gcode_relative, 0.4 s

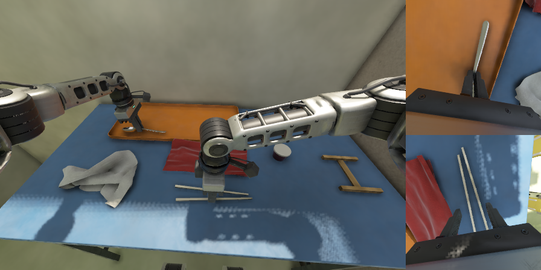R 325 -14 46, 0 -1 -100, -100 2 0, 56. L 590 294 24, -1 -14 -99, -100 1 0, 5. Base. Camera 121 4 466, 70 3 -71, 4 -100 0

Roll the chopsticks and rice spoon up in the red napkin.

T1 G91 G1 X0.5 Y2.2 Z-1.7
T2 G91 G1 X-0.5 Y0.0 Z-1.4 A0.0 B0.0 C0.0 S0.0
